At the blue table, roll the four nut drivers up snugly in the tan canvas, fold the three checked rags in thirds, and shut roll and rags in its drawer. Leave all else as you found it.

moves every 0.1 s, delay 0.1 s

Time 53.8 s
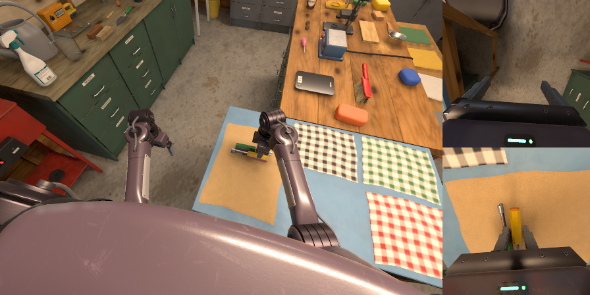C559 R545665345500600500471500404029e555614255 L436671352500600500404500527110e449621262

hold
R504497499 L511496501500507500495
R506495499 L521493503500514500491
R507495499 L525492503500516500500
R507495499 L525492503500515500486
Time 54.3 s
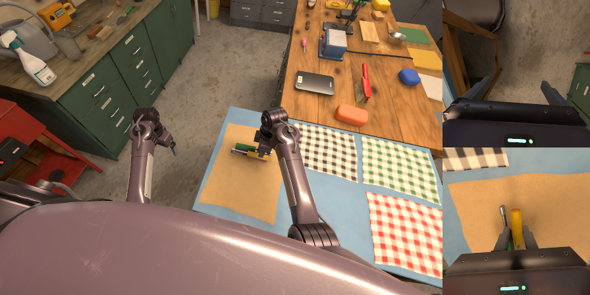C559 R547664345500600500471500404029e555614256 L442670353500600500408500540110e450621262

R507495500 L524492503501515500500
R507496500 L524492503501516500489
R508497500 L524493503500516500500
R508497501 L524493503500515500495
R508497502 L524494503500515500500
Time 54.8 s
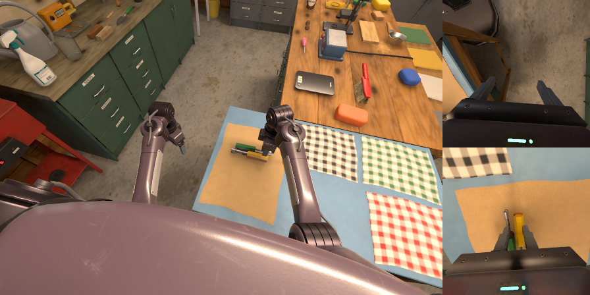C559 R551662346500600500471500404029e556614256 L455666355500600500425500566087e452621265

R507498501500500500503 L525494503500516500495
R507499501 L524494503500516500500
R507499502501500500504 L524495504500515500495
R507500502 L526496504500515500500
R507500502500500500505 L527496504500516499494
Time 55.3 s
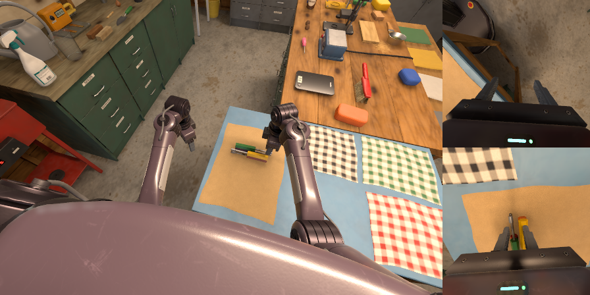C559 R554662348500600500471500404033e557613257 L469663358499600500448500585077e455620268

R507500503 L529496505500516499500
R507500503 L531498505500515500494
R507501502 L531498505501515500500
R507501502500500500503 L531499505501516500493
R506500502 L531500505500515500500
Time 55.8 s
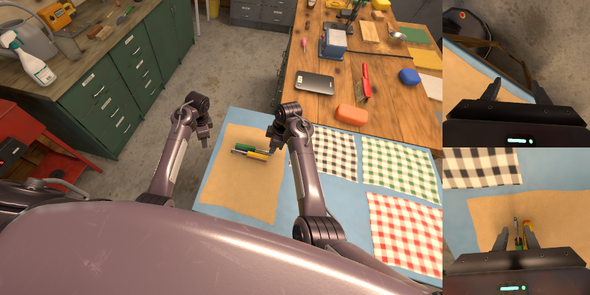C559 R558663350500600500471500404037e558612259 L485662361500600500476500597059e459618274

R506500502 L532500506500515500494
R507500502 L532500506500516500500
R507500502 L531501506500516499494
R507500503 L531501506500515499500
R507500503501500500503 L531500505500515500494
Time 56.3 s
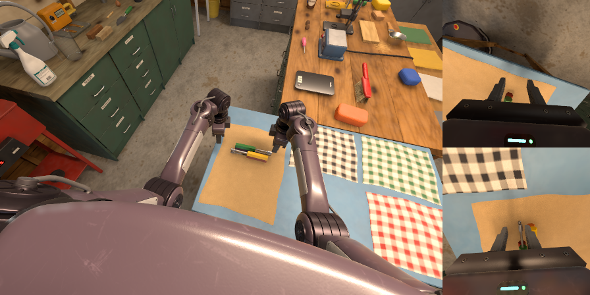C559 R562663352500600500471500404037e559611261 L503663365500600500506500600046e464614283

R507500502 L531500505501515500500
R506501501 L529500505501514500500
L518500503500509499500
hold
R499499499
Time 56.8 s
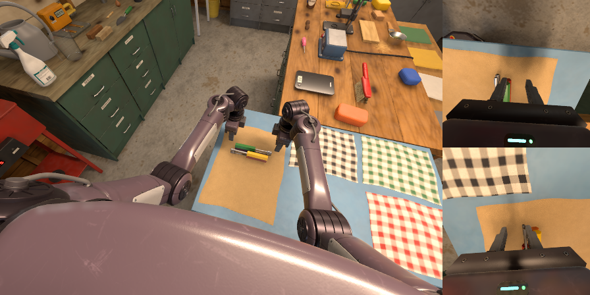C559 R564664353500600500471500404040e560610262 L516664367500600500529500596040e469608291

hold
hold
R500499499
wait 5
R499499499 L500499498
L500498497
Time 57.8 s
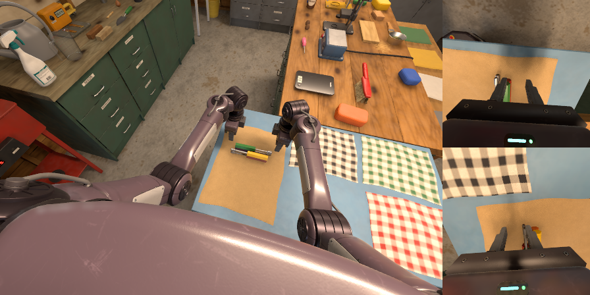C559 R564664353500600500471500404040e561610262 L516664367500600500529500596040e470608291

R499499499
hold
hold
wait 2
R500498498e499503503 L499498499e502502503
Re499508503 Le503507503
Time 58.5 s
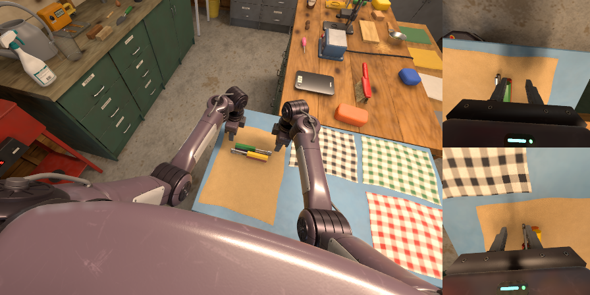C559 R564664353500600500471500404040e561610262 L516663367500600500529500596040e470609290

Re499510504 Le504510503
Re499512505 Le504512502
Re499514505 Le505514502
Re499515505 Le505515503
Re499515506 Le505515503
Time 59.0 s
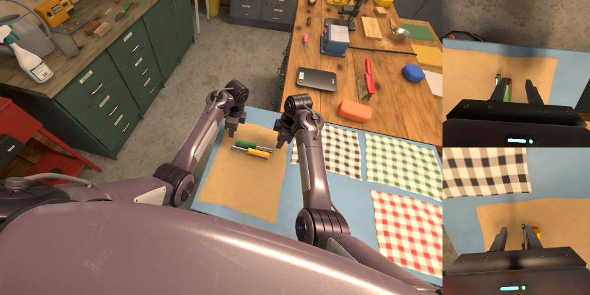C559 R564656353500600500471501404040e559610263 L516656367500600500529500596040e472608290

Re499515506 Le506515504
Re499515507 L500499499e506515504
Re500515507 Le505514504
Re500512507 Le505512504
R500500499e500510506 Le504510504
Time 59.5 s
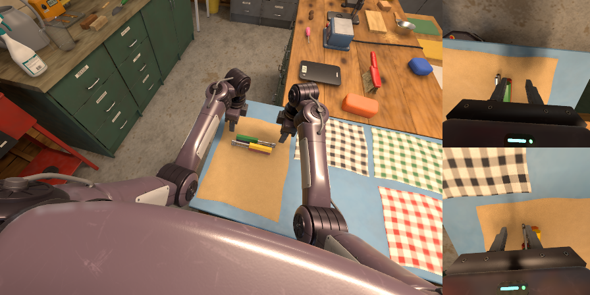C559 R564645353500600501471501404040e558609264 L516645367500600500529500596040e475607290

Re501507505 Le503507504
hold
L500500499
hold
hold
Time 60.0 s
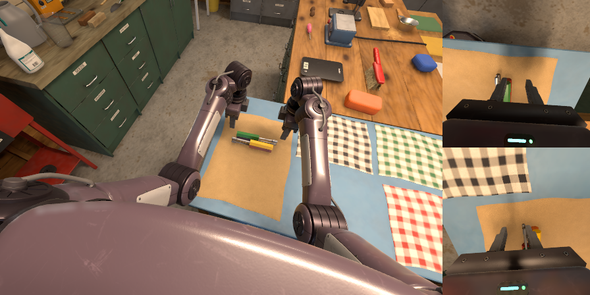C559 R564641353500600500471500404040e558608265 L516641367500600500529500596040e476606290

R503506511 L503505512
R507511524 L507511525
R509512530 L508513530
R509512529 L509513529
R508513526 L508513527
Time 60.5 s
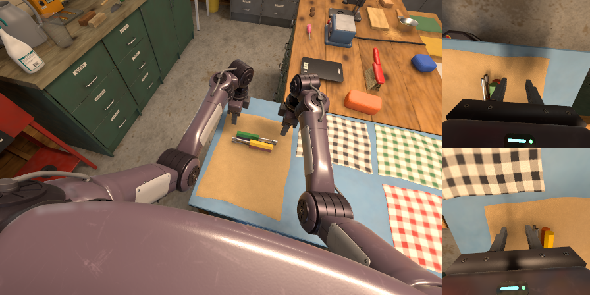C559 R567645362500600500471500404040e561602272 L519645376500600500529500596040e476600299

R506514522 L507513523
R504513514 L504512515501500500500
R502511507 L501511507
R501511502 L500512501
R500510499 L500511499e503492506
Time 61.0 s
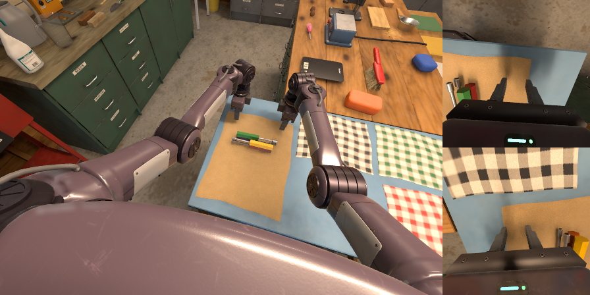C559 R570653373500600500471500404040e564591282 L522653387500600500529500596040e477587310

R500506498 L499505498e502494505
R500501498 Le502494504
hold
hold
L500499497
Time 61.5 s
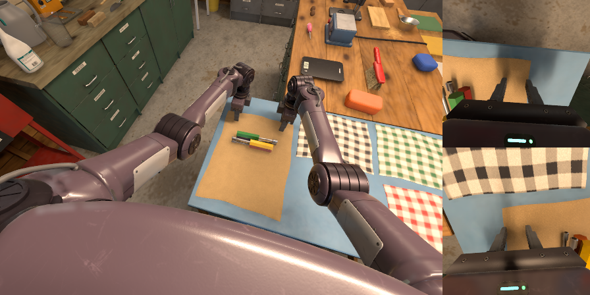C559 R570656373500600500471500404040e564591283 L522656388500600500529500596040e477585311

hold
R499500498 L499499497
R499501498 L498500497
R499501498 L498501497
R500502497 L499501497
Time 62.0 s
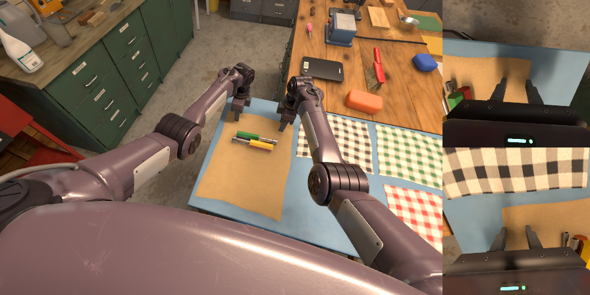C559 R570656374500600500471500404040e564590283 L523656388500600500529500596040e477585311

R500502497 L499501497
R500503497 L499502497
hold
L499503497
R500503497499500500495 L499502497500500500494
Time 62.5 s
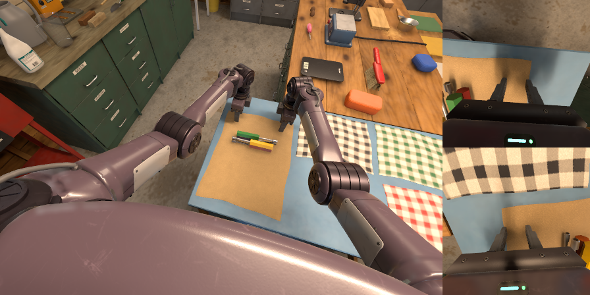C559 R570657374500600501471501404040e565590284 L523657389500600501529499596040e478585312

R499503496 L498502496
R499503495500500500490 L498502495499500500490
R499503494 L498502494
R499503493499500500490 L498502493500500500494
R499503494 L497502493
